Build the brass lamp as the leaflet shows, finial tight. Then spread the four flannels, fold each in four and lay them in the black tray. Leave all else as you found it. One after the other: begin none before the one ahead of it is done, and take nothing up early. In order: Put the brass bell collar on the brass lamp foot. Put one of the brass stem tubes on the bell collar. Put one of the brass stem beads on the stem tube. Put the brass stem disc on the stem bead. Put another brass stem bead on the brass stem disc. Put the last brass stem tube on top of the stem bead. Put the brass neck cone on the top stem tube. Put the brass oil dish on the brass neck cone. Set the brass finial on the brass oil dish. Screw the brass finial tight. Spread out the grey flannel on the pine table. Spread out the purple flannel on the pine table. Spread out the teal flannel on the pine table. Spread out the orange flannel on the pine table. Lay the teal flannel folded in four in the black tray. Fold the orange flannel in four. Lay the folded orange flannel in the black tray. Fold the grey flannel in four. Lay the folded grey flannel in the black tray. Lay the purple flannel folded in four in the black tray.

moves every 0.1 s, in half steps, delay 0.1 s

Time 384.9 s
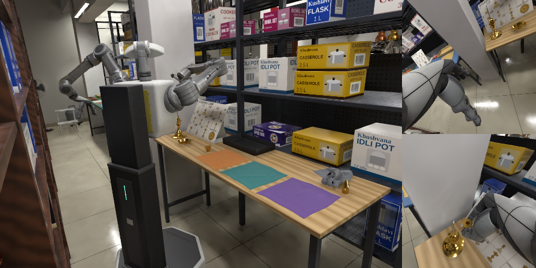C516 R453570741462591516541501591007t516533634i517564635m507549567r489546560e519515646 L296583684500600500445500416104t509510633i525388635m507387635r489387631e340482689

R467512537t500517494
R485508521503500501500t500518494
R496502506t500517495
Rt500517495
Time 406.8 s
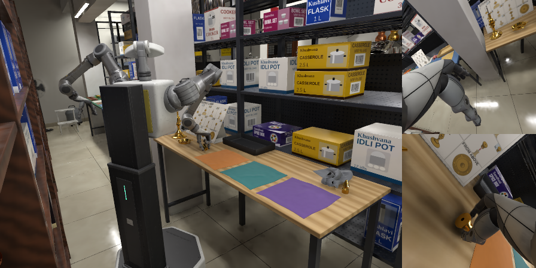C516 R499645658514597480581500558016t515528634i516574636m507547580r489543571e515523650 L296583684500600500445500416104t509510633i525388635m507387635r489387631e340482689

Rt501504500i500495500
Rt501504500i500495500
Rt500501500i500498500
Rt501511497i502489497m500500499r500500499
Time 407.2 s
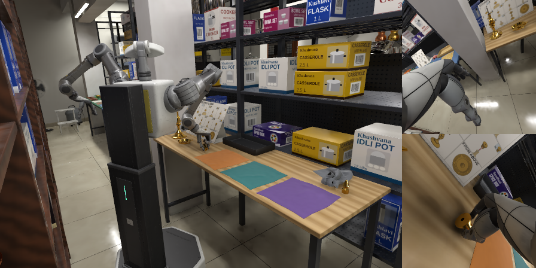C516 R499645658514597480581500558012t515531635i516571636m507547580r489543571e515523650 L296583684500600500445500416104t509510633i525388635m507387635r489387631e340482689

Rt502521493i503479492m500500496r500500497
Rt503528489i505472488
R499498498t502527489i504474489m500500497r500500497
Rt503528489i503473489m500500497r500500497
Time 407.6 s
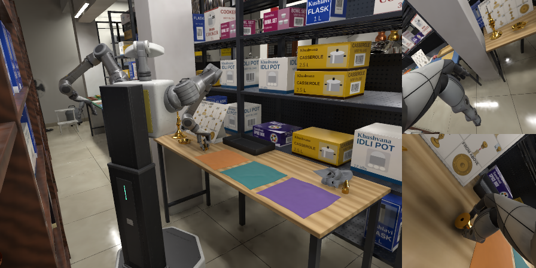C516 R499645658514597480581500558008t516533634i523568635m507547576r489544568e515523650 L296583684500600500445500416104t509510633i525388635m507387635r489387631e340482689

Rt503527490m500500497r500500497
Rt503527490m500500497r500500497
Rt504526490i487476489m500500497r500501497
Rt506526490i487475488m500500497r500501497
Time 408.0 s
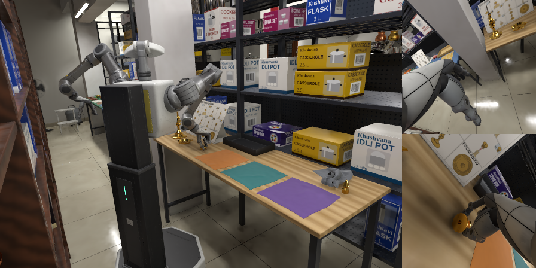C516 R499645658514597480581500558005t516535633i534565635m507547572r489544564e515523650 L296583684500600500445500416104t509510633i525388635m507387635r489387631e340482689

Rt506526490i488474488m500500497r500501497
Rt506522491i496478490m500500497
Rt501514495i501489496m500501497r500501498
Rt501517493i501486494r500501499
